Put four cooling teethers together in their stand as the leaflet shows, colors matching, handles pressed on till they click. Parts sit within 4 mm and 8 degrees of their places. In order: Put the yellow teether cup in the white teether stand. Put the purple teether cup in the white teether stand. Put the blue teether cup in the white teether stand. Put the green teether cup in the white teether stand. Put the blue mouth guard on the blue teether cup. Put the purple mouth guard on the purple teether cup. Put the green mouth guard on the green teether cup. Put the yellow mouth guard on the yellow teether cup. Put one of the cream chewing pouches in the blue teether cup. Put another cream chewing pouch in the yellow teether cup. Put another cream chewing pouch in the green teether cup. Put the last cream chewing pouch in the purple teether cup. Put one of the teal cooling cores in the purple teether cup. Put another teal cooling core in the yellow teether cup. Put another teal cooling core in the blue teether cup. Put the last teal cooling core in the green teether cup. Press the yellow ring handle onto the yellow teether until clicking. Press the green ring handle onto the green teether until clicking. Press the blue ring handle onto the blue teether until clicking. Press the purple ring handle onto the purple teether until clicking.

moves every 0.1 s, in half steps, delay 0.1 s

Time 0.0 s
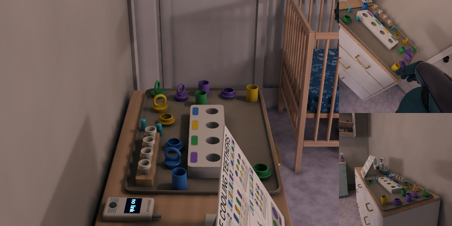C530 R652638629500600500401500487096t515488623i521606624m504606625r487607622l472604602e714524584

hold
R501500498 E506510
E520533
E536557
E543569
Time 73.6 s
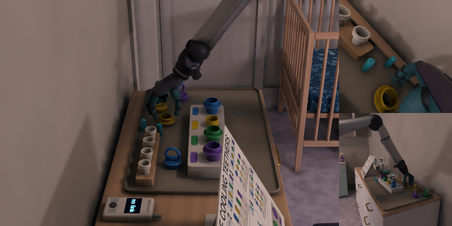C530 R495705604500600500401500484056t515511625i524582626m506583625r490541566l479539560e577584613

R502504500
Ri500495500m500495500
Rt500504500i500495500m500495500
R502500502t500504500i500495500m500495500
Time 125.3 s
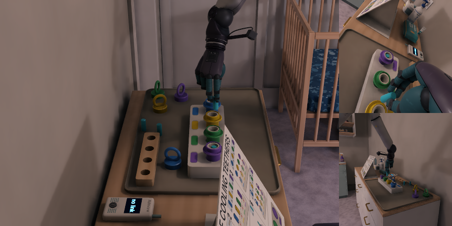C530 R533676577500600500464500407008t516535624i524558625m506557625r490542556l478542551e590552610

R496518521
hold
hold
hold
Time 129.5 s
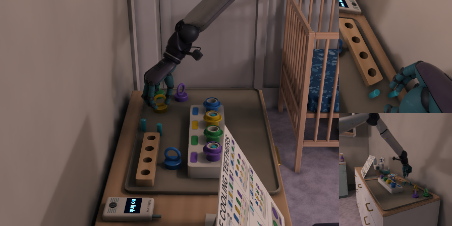C530 R490688591501600500411500454030t515524625i523569625m506570626r490540566l479540559e576574599

R443532512500530502500
R465528508500522502500
R485518505
hold
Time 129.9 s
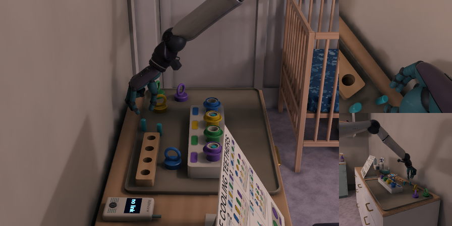C530 R478693593500600499404500473030t515524625i523569625m506570626r490540566l479539560e571586591

hold
hold
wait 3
R503500503
hold
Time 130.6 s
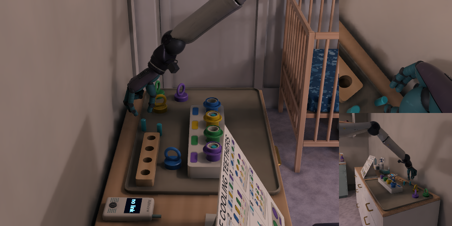C530 R477695593500600500403500475030t515524625i523569625m506570626r490540566l479539560e571588591

hold
hold
R504506499
R504516499502500500500
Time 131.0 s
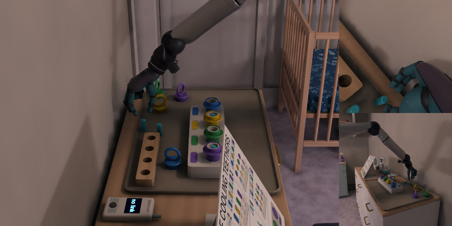C530 R477695593500600500403500475030t515524625i523569625m506570626r490540566l479539560e571588591

R504526499
R504530499
R504526499
R502522500
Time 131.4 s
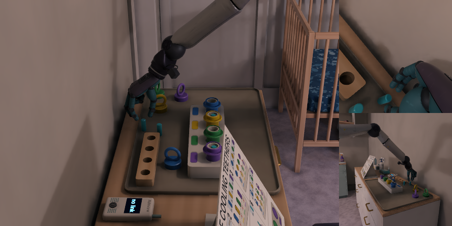C530 R477699593500600501403500475030t515524625i523569625m506570626r490540566l479539560e571591591

R502514500
R502508502t500506500i500496500m500494500
R504506501
Rt500506499i500496500m500494499
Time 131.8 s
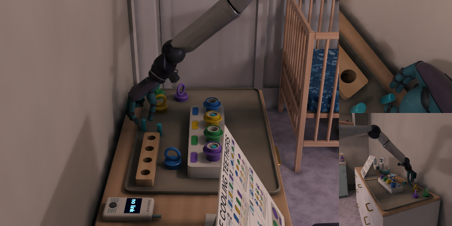C530 R477702593500600501403500475026t515526625i523567625m506567626r490540566l479539560e570594591

Rt500505499i500496500m500494499
Rt500504500i500496500m500495500
Ri500496500m500496500
Rt499503500i500495500m500496500
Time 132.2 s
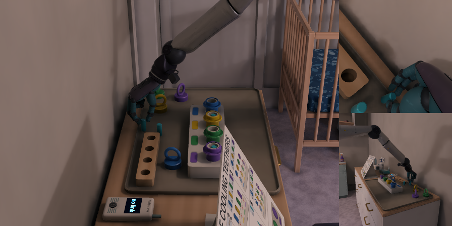C530 R477703593500600501403500475014t516532624i523562625m506560625r490540566l479539560e570594591

Rt499504500m500495500
Rt499500500i500495500m500499500
Ri500495500m500501500
Rt500505498i500499499m500497498
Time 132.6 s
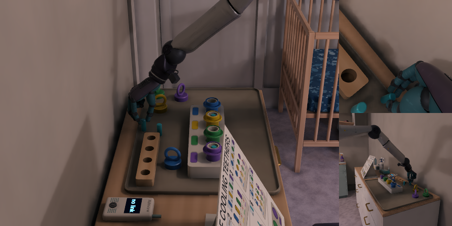C530 R477702593500600501403500475011t515532625i524558626m506558626r490540566l479539560e570594591

Rt501512497i499498499m500495498r500501498l500501498
R502498502t502509498i499500499m500496499r500500497l501500497
R502486502t501508498i499497499m500496499
R504472501500502502500t501508498m499495498r500500497l501500497
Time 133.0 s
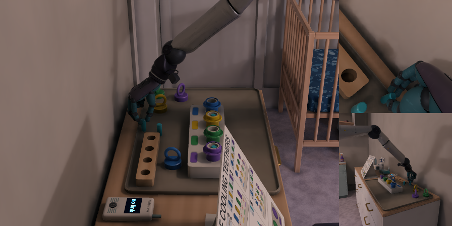C530 R477703593500600501403500475009t515534624i524558626m507558626r490540564l479539558e570594591

R519452504500506502500t500509497i499495498m499494497r500500497e509444494
R541438508500510500500l500500498e516416499
R568432514500514500500m500495498r500500497l500500498e528392516
R592434519500518500500t501510497l500500498e539384541
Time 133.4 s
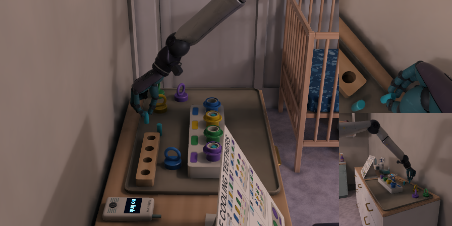C530 R481694594499600501402500479008t515534624i523558625m506557625r490540561l479539555e572585591

R609440522500520500500t501511497i499495499m500494498r500501497l500501498e552388569
R618446524500520498500t501512496i499494498l500501498
R622452523500520498500t501513496m500493497r500501498
R623458523500518498500r500501498l500501499
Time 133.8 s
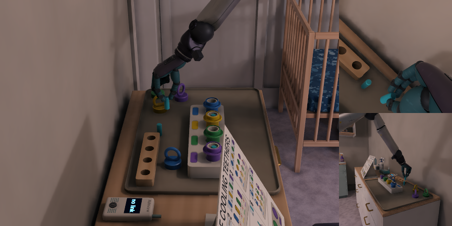C530 R499684597499600501400499491008t515535624i523558625m506557626r490541558l478540552e580565603

R625464522500518498500l500501499
R623468521500518500500t500512496r500501499e580468604
R612478519498518500500
R596488518498514500500
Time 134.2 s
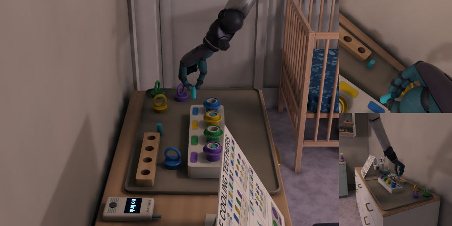C530 R521678601499600501400499502008t515535624i523558625m507557626r490542556l478541551e595556624

R572502513500512498500r499502499
R547510508500508498500
R525510503t500508498i499496499m499495498
R513506501
